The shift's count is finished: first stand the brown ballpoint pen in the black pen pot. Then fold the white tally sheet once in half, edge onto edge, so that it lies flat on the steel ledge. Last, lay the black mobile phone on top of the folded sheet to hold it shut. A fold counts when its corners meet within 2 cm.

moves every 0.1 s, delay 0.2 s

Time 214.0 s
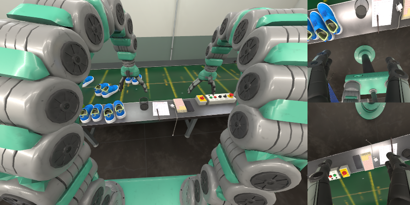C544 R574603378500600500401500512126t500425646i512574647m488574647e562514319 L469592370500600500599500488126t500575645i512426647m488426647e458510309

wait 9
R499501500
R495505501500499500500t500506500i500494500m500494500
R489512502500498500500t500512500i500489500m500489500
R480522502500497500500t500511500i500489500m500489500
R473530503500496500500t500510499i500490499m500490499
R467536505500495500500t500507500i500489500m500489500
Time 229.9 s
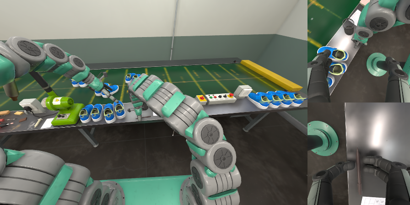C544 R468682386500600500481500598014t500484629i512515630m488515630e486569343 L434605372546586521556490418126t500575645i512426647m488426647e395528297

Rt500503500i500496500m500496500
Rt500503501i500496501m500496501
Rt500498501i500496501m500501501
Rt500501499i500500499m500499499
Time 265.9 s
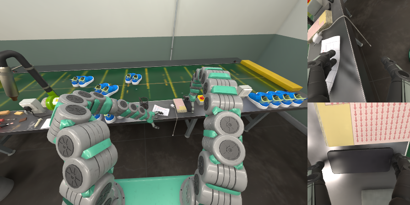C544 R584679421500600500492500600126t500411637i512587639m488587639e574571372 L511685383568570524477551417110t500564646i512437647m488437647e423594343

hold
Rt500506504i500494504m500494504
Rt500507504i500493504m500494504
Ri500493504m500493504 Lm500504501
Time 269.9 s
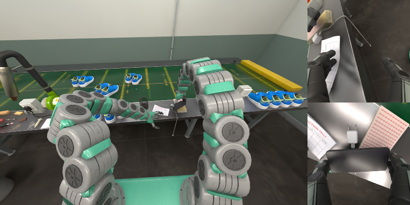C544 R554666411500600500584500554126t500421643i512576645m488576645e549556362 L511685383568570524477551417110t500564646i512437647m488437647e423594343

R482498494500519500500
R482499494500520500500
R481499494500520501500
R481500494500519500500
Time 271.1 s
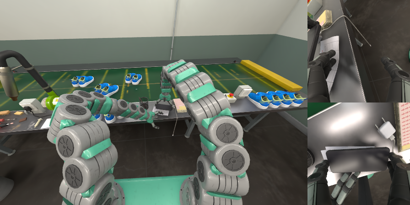C544 R520669409500600499597500478126t500421643i512576645m488576645e524560359 L511685383567570524477550417111t500564646i512437647m488436647e423594343

R499517498 Lm500504500
R500512499
R501506499t500530508i500474506m500475507 Lm500504500
hold
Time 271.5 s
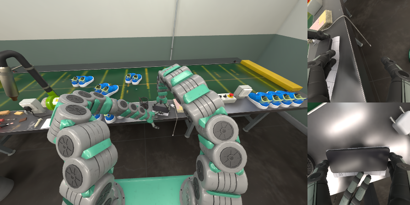C544 R516676409500600500596500473126t500421643i512576645m488576645e520565360 L511685383568570524477550417110t500564646i512437647m488436647e423594343

hold
Lm500504501
Ri500475507m500476507 L500500500
Rt500521507i500484505m500485505 L500494498e502490502
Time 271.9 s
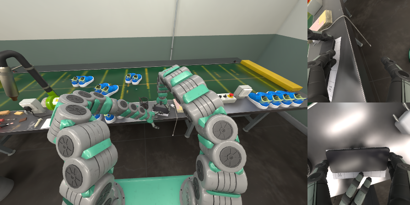C544 R516678409500600500596500473126t500420643i512576645m488576645e520566361 L511685383568570524477550417110t500564646i512437647m488437646e423594343

Rt500504501i500500499m500500499 L498487496e501483501
R500499500t500493495i500509494m500509494 L492482493m500501500
R500498500t500491494i500510493m500510493 L485478490m500498500
R500494500t500491494i500510494m500510494 L476476486
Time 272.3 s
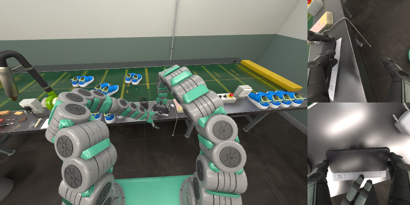C544 R516678409500600500596500473126t500420643i512577645m488577645e520566361 L511682382567570524477550416109t500564646i512437647m488440647e424590343

R500489500t500496497i500505497m500505497 L471476482m500497500
R500482499t500499500i500501500 L470477480
R500477498t500501501m500499501 L471478482
R501472496 L477482486
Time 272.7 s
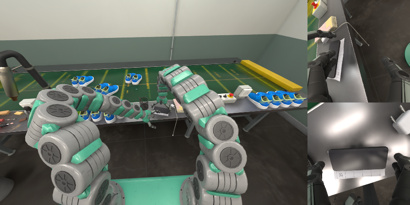C544 R516675409500600500596500473126t500411637i512587638m488587638e521565360 L503673376567570524478550417110t500564646i512437647m488438647e415581337

R501467495 L484488491
R501465495 L492494495
R501468494
R501476494 L500500500
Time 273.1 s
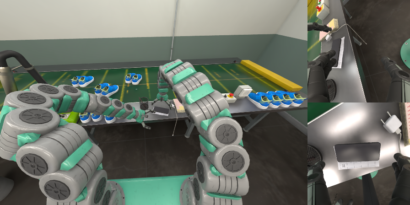C544 R517664407500600501596500473126t500412638i512586639m488586639e521557356 L493665370567570524478550417110t500564646i512437647m488437647e406574329

R501483496
R501491499
hold
R500500500
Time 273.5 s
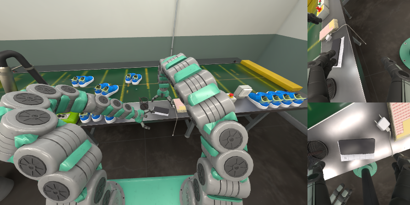C544 R517654405500600501596500473126t500412638i512586639m488586639e521550351 L492665370567570524477550416110t500564646i512437647m488437647e406574328

hold
hold
hold
hold
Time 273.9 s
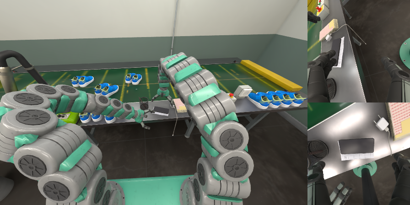C544 R517653405500600500596500473126t500412638i512586639m488586639e521549351 L492665370567570524477550416110t500564646i512437647m488437647e406574328

hold
hold
hold
hold
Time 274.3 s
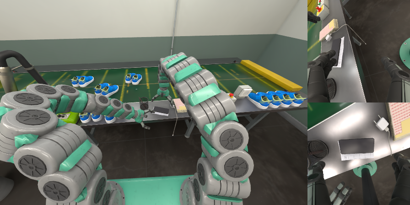C544 R517653405500600500596500473126t500412638i512586639m488586639e521549351 L492665370567570524477550416110t500564646i512437647m488437647e406574328

hold
hold
hold
hold
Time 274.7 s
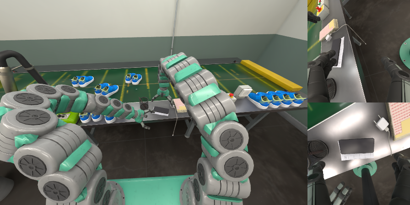C544 R517653405500600500596500473126t500412638i512586639m488586639e521549351 L492665370567570524477550416110t500564646i512437647m488437647e406574328

hold
hold
hold
hold
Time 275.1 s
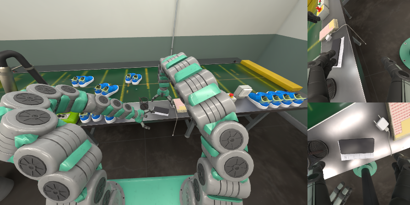C544 R517653405500600500596500473126t500412638i512586639m488586639e521549351 L492665370567570524477550416110t500564646i512437647m488437647e406574328

done
